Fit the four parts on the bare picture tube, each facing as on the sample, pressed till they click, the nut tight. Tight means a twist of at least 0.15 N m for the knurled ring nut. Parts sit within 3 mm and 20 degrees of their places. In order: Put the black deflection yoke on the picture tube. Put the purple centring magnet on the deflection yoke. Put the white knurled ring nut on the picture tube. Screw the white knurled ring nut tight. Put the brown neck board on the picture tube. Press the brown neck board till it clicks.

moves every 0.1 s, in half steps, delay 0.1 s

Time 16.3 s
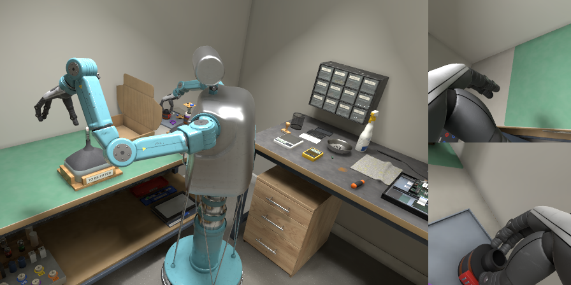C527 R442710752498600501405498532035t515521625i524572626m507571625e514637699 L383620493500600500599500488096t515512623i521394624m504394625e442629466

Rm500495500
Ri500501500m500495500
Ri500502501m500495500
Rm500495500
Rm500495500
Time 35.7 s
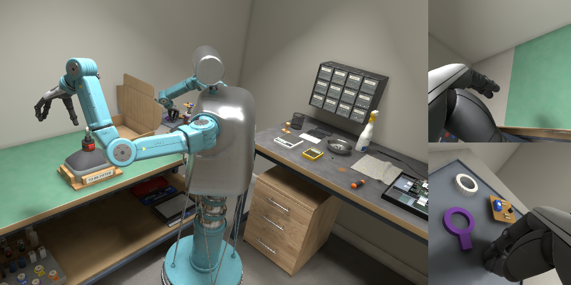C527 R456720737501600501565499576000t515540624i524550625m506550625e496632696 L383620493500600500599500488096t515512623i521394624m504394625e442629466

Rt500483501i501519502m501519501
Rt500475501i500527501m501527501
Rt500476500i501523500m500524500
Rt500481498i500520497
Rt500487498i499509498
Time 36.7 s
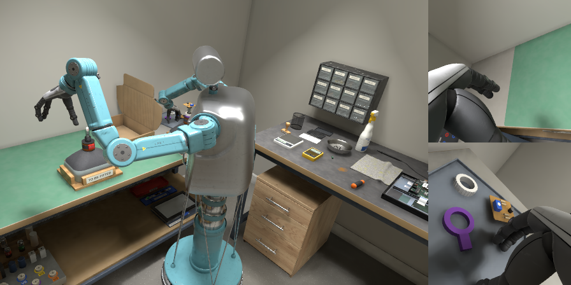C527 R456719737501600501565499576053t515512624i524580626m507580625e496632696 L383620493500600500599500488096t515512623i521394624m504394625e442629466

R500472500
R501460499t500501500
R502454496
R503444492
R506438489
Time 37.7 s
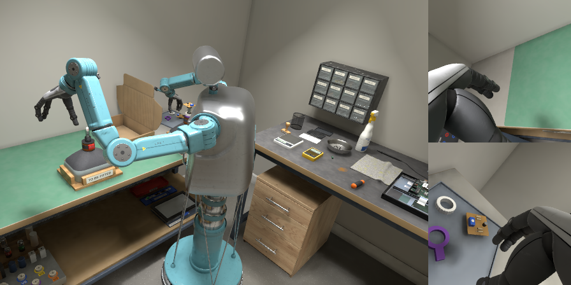C527 R457699734501600501565499576052t515514624i524580626m507580625e507625699 L383620493500600500599500488096t515512623i521394624m504394625e442629466

hold
R497500506500488500500
R494500511500474500500
R492500518500458500500
R489500524500448500500
R488500525499442501500
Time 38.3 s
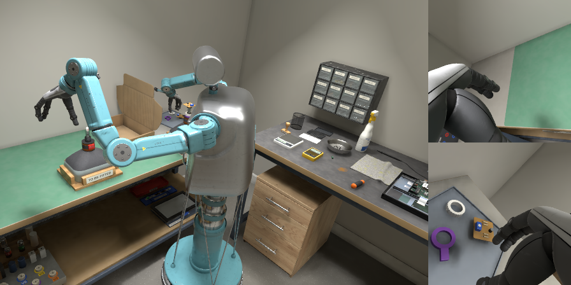C527 R456699736501600501551499586052t515514624i524580626m507580625e510626700 L383620493500600500599500488096t515512623i521394624m504394625e442629466

R486500524499438501500
R488500525501436501500
R488500525501438501500
R489500524500438500500
R491500519500438500500
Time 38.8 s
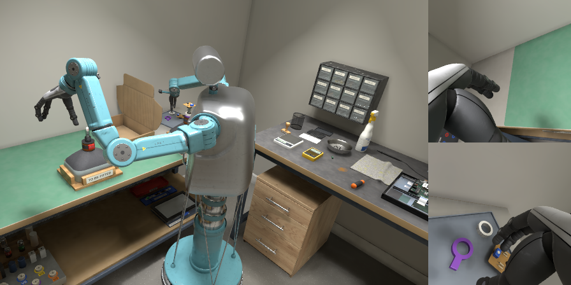C527 R452699743500600501491499600052t515514624i524580626m507580625e523627701 L383620493500600500599500488096t515512623i521394624m504394625e442629466

R494500517500438503500
R494500517500438503500
R488500522500438500500
R483500532500442500500
R483500529501452501500
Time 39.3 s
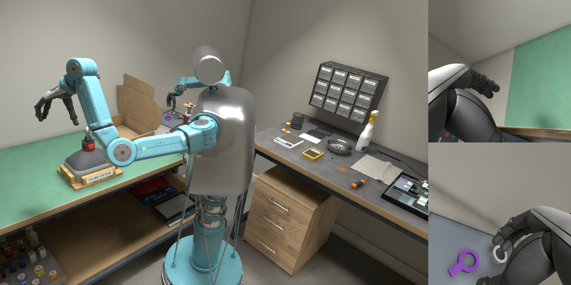C527 R450699748500600500442499582052t515514624i524580626m507580625e528627700 L384620493500600500599500488096t515512623i521394624m504394625e442629466

R489498521501464501500
R495500510
R498500504500494500500
hold
hold
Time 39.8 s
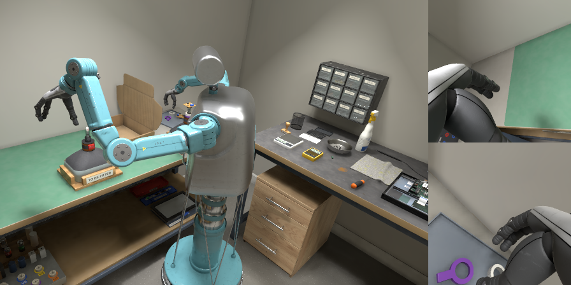C527 R447699753499600500423499563052t515514624i524580626m507580625e525627701 L383620493500600500599500488096t515512623i521394624m504394625e442629466

R497524497
R492548494
R489562494
R489568494
R493562495
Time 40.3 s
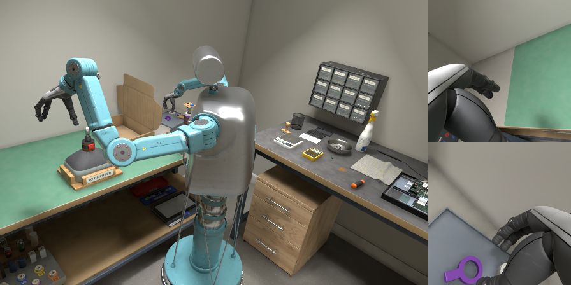C527 R446709751499600500423499563052t515514624i524580626m507580625e518629700 L383620493500600500599500488096t515512623i521394624m504394625e442629466

R496550498
R499536501
R500526500
R500514500
hold
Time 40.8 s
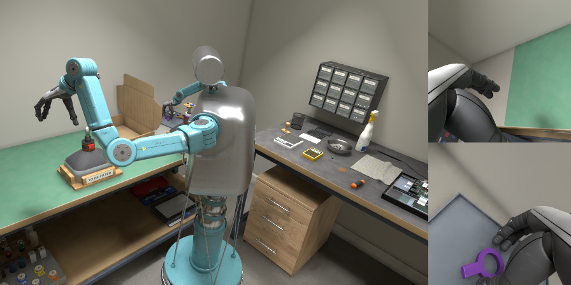C527 R445720751499600500422499563052t515514624i524580626m507580625e512632700 L383620493500600500599500488096t515512623i521394624m504394625e442629466

hold
Rt500503500i500497500m500497500
Rt500505500i500494500m500495500
Rm500495500
Rt500505500i500494500m500495500
Rt500504500i500494500m500495500
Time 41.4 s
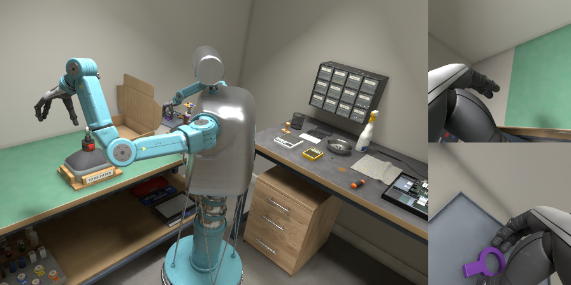C527 R445720751499600500423499563045t515516625i524575626m507576625e512632700 L383620493500600500599500488096t515512623i521394624m504394625e442629466

Rt500504500i500494500m500495500
Rt500501500i500498500m500499500
Rt500504499i499498499m500499499
hold
Rt500507499i499497499m500497499
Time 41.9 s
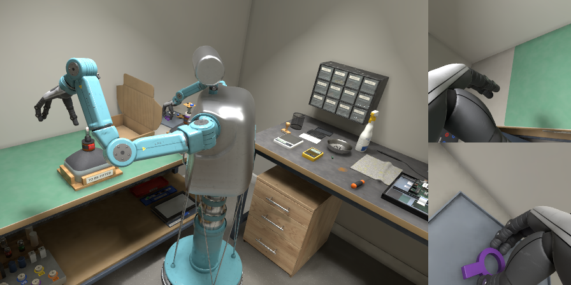C527 R445720751499600500423499563041t515517625i524571626m507573625e512632700 L383620493500600500599500488096t515512623i521394624m504394625e442629466

Rt500506500
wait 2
R500492500
R500480500
R500460500
R500446497501498499500
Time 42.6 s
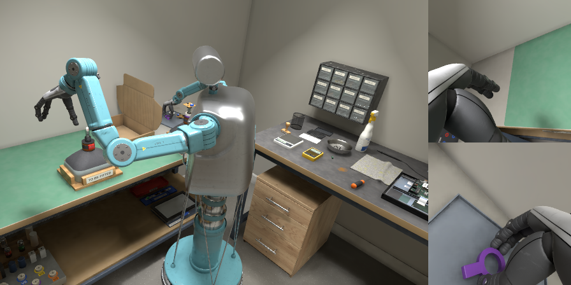C527 R445715751499600500422499563040t515517625i524571625m507573625e515631700 L383620493500600500599500488096t515512623i521394624m504394625e442629466

R498436491501490499500
R495428486500480500500
R494414479499472501500
R493402471500468500500
R491394470500466500500
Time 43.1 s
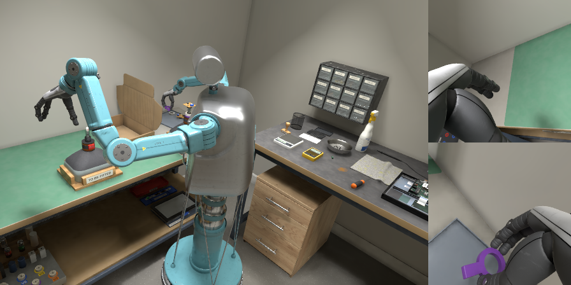C527 R444697747499600501413499550040t515517625i524571625m507573625e523627701 L383620493500600500599500488096t515512623i521394624m504394625e442629466

R493394471499466499500
R493394471499464499500
R490396471500464500500
R490396471500464500500
R490396468499460499500
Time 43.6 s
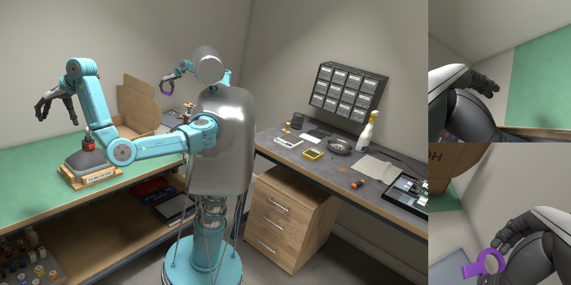C527 R441665739499600501401499516040t515517625i524571625m507573625e527624700 L383620493500600500599500488096t515512623i521394624m504394625e442629466

R489398464499452499500
R488402457499448499500
R485406448499456499500
R481412438499468499500e465470497 Le500502500
R480422428500472500500
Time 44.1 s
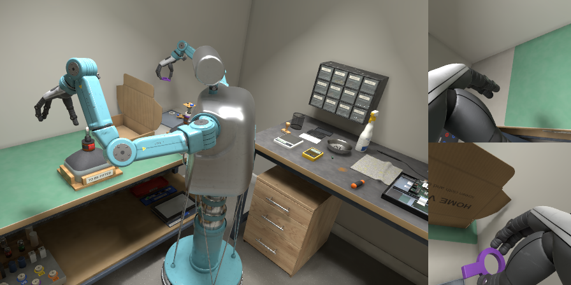C527 R438639726500600500403500476040t515517625i524571625m507573625e516618700 L383620493500600500599500488096t515512623i521394624m504394625e442629466

R478428420500474500500
R476442416499474499500
R475450414499474499500
R480462428500476500500
R485474448500482500500
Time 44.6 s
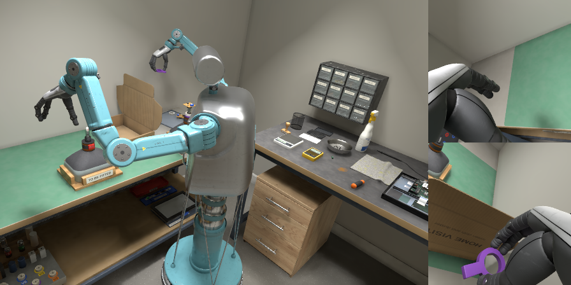C527 R432625706500600500411500455040t515517625i524571625m507573625e510613699 L383620493500600500599500488096t515512623i521394624m504394625e442629466

R491486473499490499500
hold
R500500500
hold
hold
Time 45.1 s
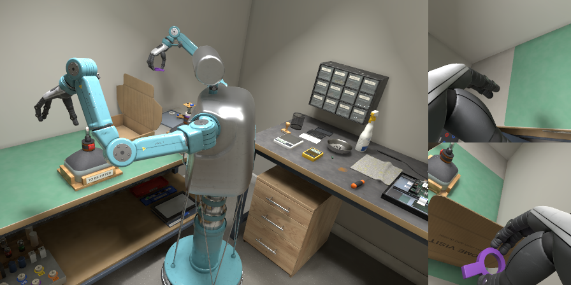C527 R431622701500600500414500450040t515517625i524571625m507573625e507612698 L383620493500600500599500488096t515512623i521394624m504394625e442629466

B501503507
B501509518
B502516531
B502522543
B503527553
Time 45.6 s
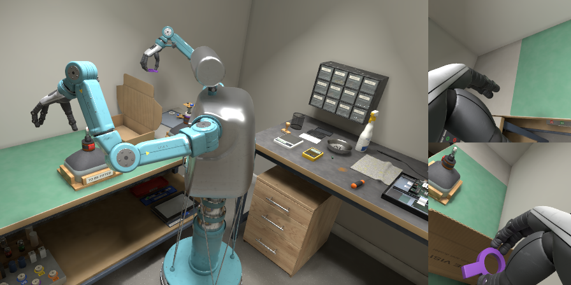C527 R418622686500600500418500442040t515517625i524571625m507573625e494612689 L389620474500600500600500497096t515512623i521394624m504394625e449629453

B503531561
B503534567
B503536572
B503537574
B502537573
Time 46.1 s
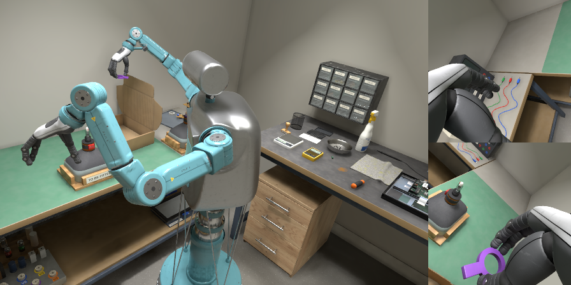C527 R387622633501600500436500423040t515517625i524571625m507573625e459612656 L414620421500600500597500523096t515512623i521394624m504394625e478629416

B502535570
B503532565
B503529558
B502525549
B502519539
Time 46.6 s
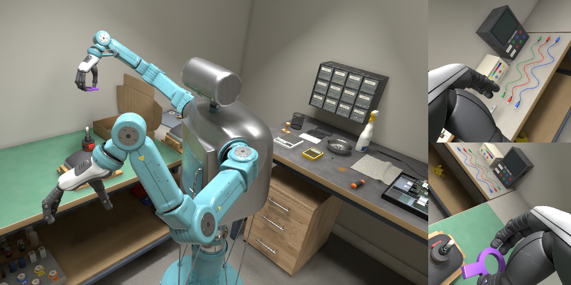C527 R372622579501600500456501410040t515517625i524571625m507573625e437612619 L449620380500600500589500545096t515512623i521394624m504394625e512629391

R501500504499500501500 B502513527
R498502504 B501507514
hold
hold
hold
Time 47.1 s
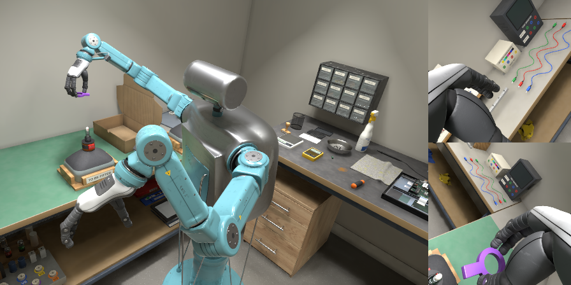C527 R371622568500600500461500408040t515517625i524571625m507573625e433612611 L458620373500600500587500550096t515512623i521394624m504394625e520629386

hold
hold
hold
hold
R500522500500494500500
R499546499500484500500
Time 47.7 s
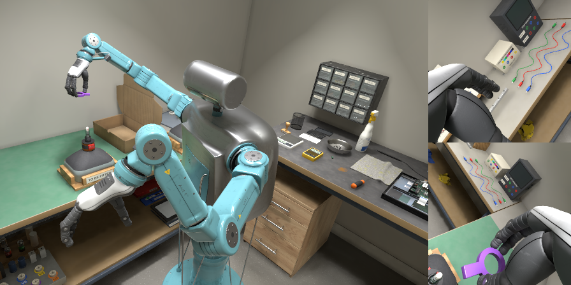C527 R371623568500600500462500408040t515517625i524571625m507573625e433612612 L458620373500600500587500550096t515512623i521394624m504394625e520629386

R496574498500476500500
R496592498500470500500
R497602497500468500500
R497598497500468500500
R497580497500474500500
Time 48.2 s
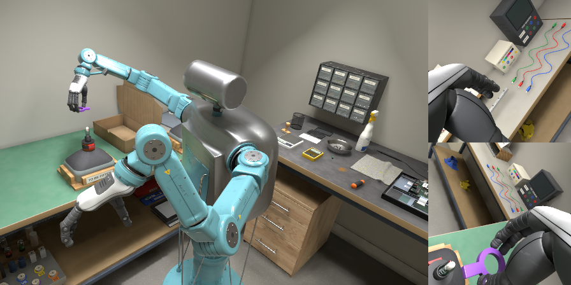C527 R370642567500600500483500402040t515517625i524571625m507573625e434618613 L458620373500600500587500550096t515512623i521394624m504394625e520629386

R497558497500482500500
R499530499500490500500
R500510500
hold
hold
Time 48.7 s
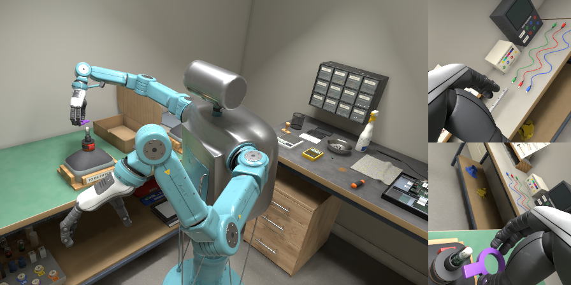C527 R370656566500600500498500400040t515517625i524571625m507573625e432621612 L458620373500600500587500550096t515512623i521394624m504394625e520629386

R516502496503500500500
R531504493
R539508492504500499500
R536514492504500499500
R523530495503500500500
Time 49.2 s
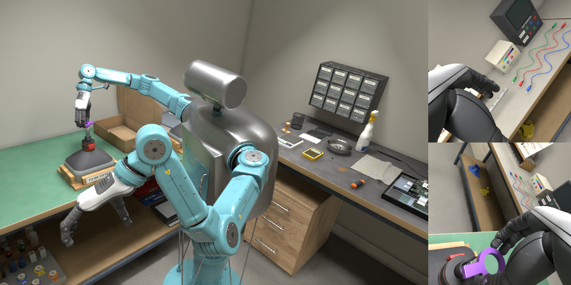C527 R377657565500600503498503400040t515517625i524571625m507573625e437622616 L458620373500600500587500550096t515512623i521394624m504394625e520629386

R507546499
R500550500
R500544500
R500534500
R500526500
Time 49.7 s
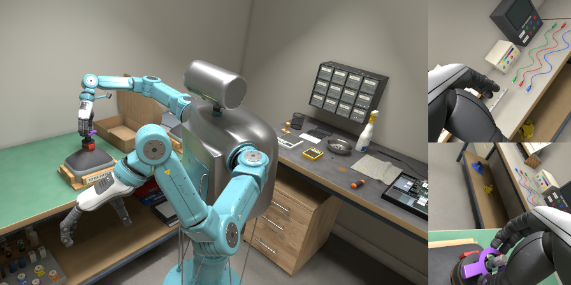C527 R378669565500600503498503400040t515517625i524571625m507573625e438624618 L458620373500600500587500550096t515512623i521394624m504394625e520629386

R500524500
R500524500
R500524500
R500522500
R500516500
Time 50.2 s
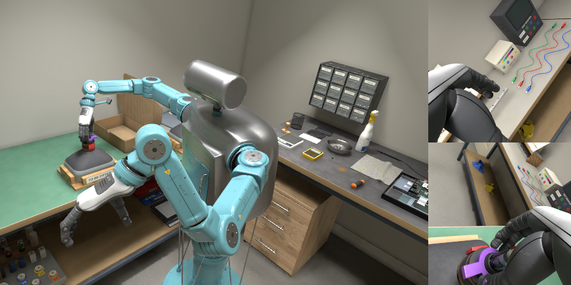C527 R378675565500600503498503400040t515517625i524571625m507573625e438625618 L458620373500600500587500550096t515512623i521394624m504394625e520629386

hold
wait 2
R500500500t500503499i500499500m500499500
R500498500t499500500i500499500m500499500
R500492500t500499500i500501500m500501500
R500486500t500498500i500502500m500502500
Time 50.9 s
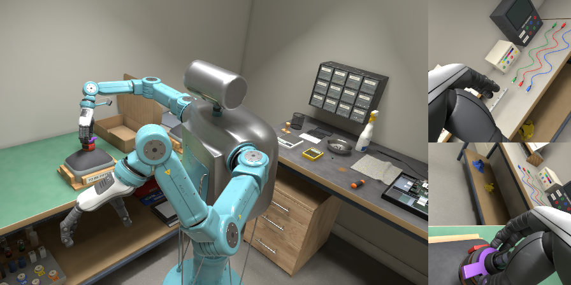C527 R378676565500600503498503400041t515516625i524571626m507573625e439625618 L458620373500600500587500550096t515512623i521394624m504394625e520629386

R500472500t500498500i500503500m500503500
R500456500t500497500i500505500m500504500
R500434500t500499500i500506500m500504500
R500416500500502500500m500503500
R500404500501506499500t500501500e492478494
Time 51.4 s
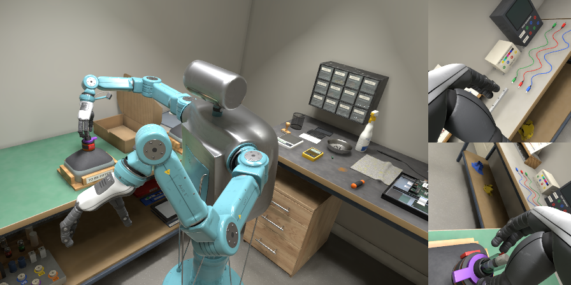C527 R378666565500600503498503400049t515513625i524577626m507577625e438624618 L458620373500600500587500550096t515512623i521394624m504394625e520629386

R500400500501512499500e492476494
R500400500500528500500e497480497
R500402500501544501500e504486502
R500404500500548503500e506482500
R500408500500546503500
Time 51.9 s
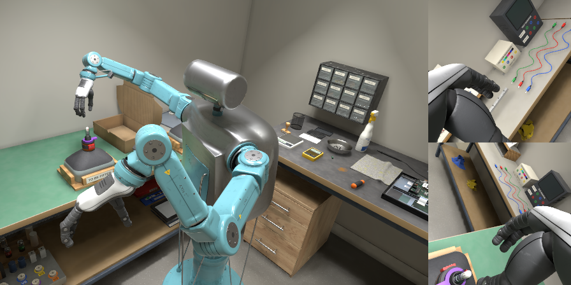C527 R378637565500600504473504404050t515514625i524579625m507578625e438617617 L458620373500600500587500550096t515512623i521394624m504394625e520629386

R500426500500538500500
R499448499500526500500
R499472499500514500500
hold
hold
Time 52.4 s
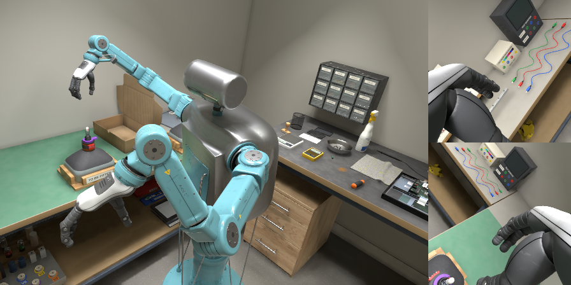C527 R378622565500600503449503414050t515514625i524579625m507578625e436614615 L458620372500600500587500550096t515512623i521394624m504394625e520629386

hold
hold
hold
B499497497
B496491487
B491481474
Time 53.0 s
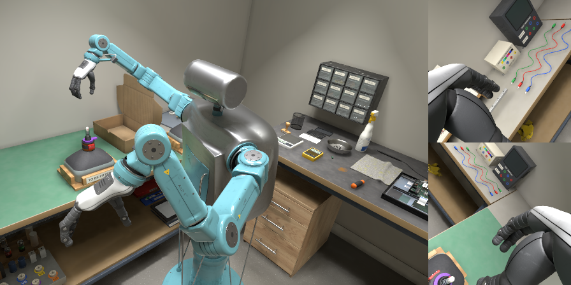C527 R378622566500600504449503414050t515514625i524579625m507578625e437614616 L456620373500600500587500549096t515512623i521394624m504394625e520629387

B486471461
B481463450
B477457441
B474452434
R503500503 B473449429
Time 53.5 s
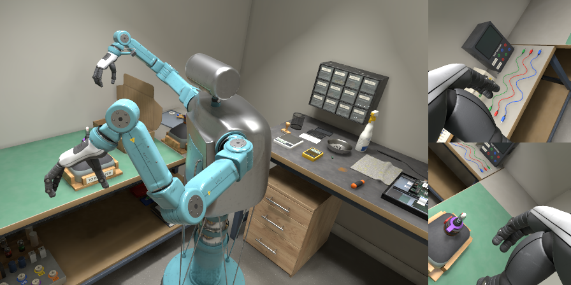C527 R392622622501600503432503427050t515514625i524579625m507578625e460614659 L428620417500600500595500530096t515512623i521394624m504394625e493629418

B472448427
B472448428
B473451431
B476455437
B479461445
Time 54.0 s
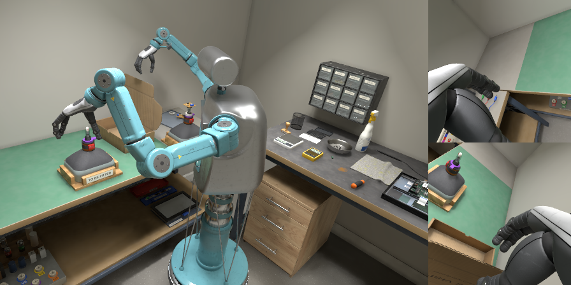C527 R423622684502600503416503446050t515514625i524579626m507578625e494614698 L408619476500600500600500506096t515512623i521394624m504394625e472629455

B483468455
B488476467
B494485480
hold
hold
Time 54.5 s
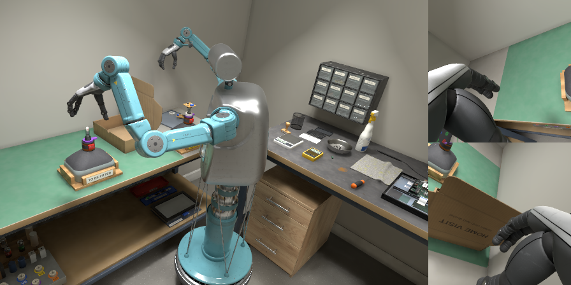C527 R446622713502600502410503457050t515514625i524579626m507578625e523614720 L403619509500600500600500492096t515512623i521394624m504394625e463629484

hold
hold
hold
hold
hold
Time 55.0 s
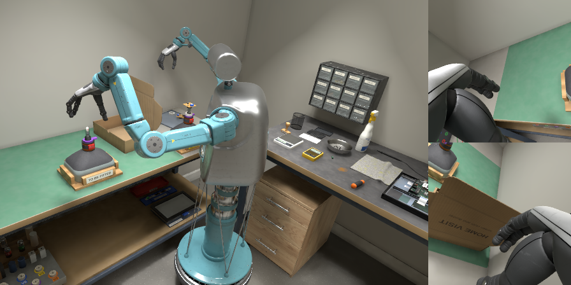C527 R445622712502600503410503457050t515514625i524579625m507578625e522614720 L403620508500600500600500492096t515512623i521394624m504394625e463629484

hold
hold
R503508521500510500500
R508518544500524500500
R514528569501536501500
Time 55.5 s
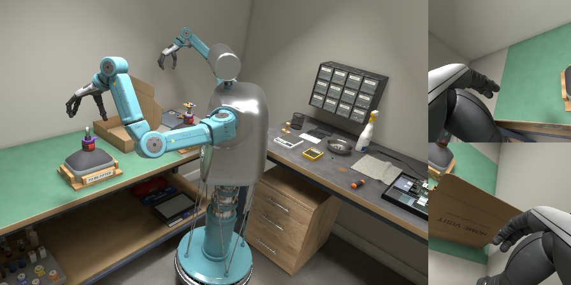C527 R446624716503600502406503465050t515514625i524579626m507578625e524615721 L403620507500600500600500492096t515512623i521394624m504394625e463629484

R518536584501544501500
R519544594500546503500
R519552594500546503500
R516560588501546501500
R515568581501548501500
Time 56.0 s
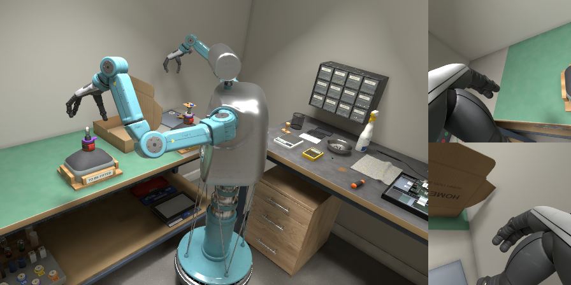C527 R450635738502600502400502502050t515514625i524579625m507578625e533620722 L403620508500600500600500492096t515512623i521394624m504394625e463629484

R513574570501552501500
R510578561503556503500
R508582553503560503500
R507586546501564501500
R505592541500560503500
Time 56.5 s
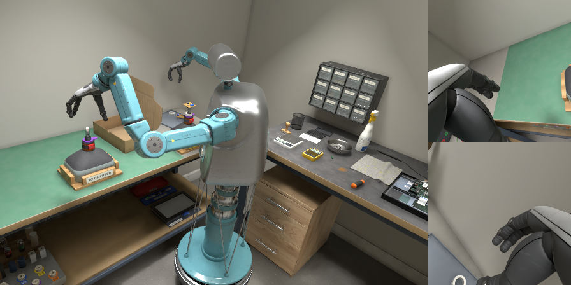C527 R453658756501600502417500556050t515514625i524579626m507578625e541623721 L403620508500600500600500492096t515512623i521394624m504394625e463629484

R506598538500556503500
R506602538500554503500
R503600538500554503500
R503598538501552501500
R504594537501550501500
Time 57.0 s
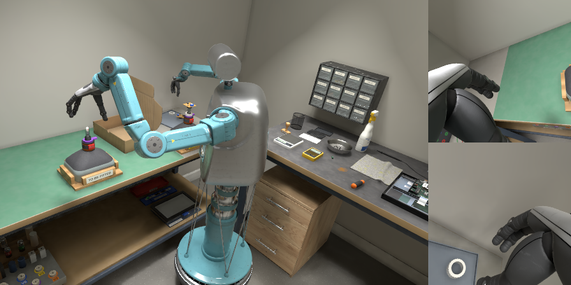C527 R455685767500600501455499589050t515514625i524579626m507578625e535625722 L403620508500600500600500492096t515512623i521394624m504394625e463629484

R505578528501542501500
R503556521501530501500
R501528510499516501500
R500508503
hold
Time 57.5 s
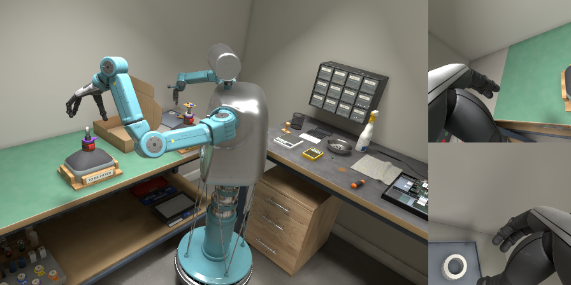C527 R455698771500600501477499597050t515514625i524579626m507578625e527628721 L403620508500600500600500492096t515512623i521394624m504394625e463629484

hold
hold
R493516498
R486532499
R479548498
R475558496
